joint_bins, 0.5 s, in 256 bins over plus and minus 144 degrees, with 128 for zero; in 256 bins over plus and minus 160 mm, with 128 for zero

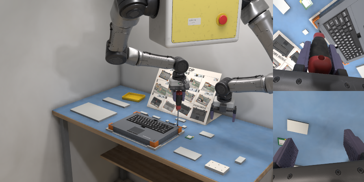R joints -35 24 -16 113 1 -69 65, 172 -281 119, 14 -11 -98, -61 -79 0, 94. L joints 50 2 -105 90 49 -78 -98, 299 -95 200, -1 0 -100, 27 96 0, 32. Torso joints 656. Base. Camera -1155 624 829, 89 -30 -34, -33 -95 -1

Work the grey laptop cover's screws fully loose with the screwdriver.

128 128 128 128 128 128 128 255 135 125 119 128 134 135 87 60 128 128 128 128
